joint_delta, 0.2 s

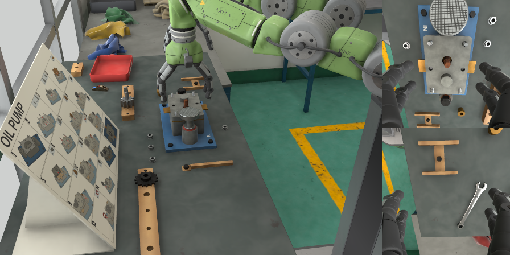R joints 33 -13 94 30 123 144 90, 444 -432 111, 0 0 -100, 100 1 0, 126, tips 18 -74 147, 18 74 146, -18 74 147, -18 -75 147. L joints -37 13 74 19 50 -134 -92, 490 -112 105, 0 0 -100, 100 1 0, 102, tips 19 59 147, 18 -59 147, -18 -59 147, -18 59 146. Torso joints 819. Base. Camera 584 834 606, -10 -84 -54, -99 12 -2

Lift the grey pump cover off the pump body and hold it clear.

Rt500500499i500500500m500501500r500500500 L499491493514488514491501t500500500i500500500m500500500r500500501 B500500500
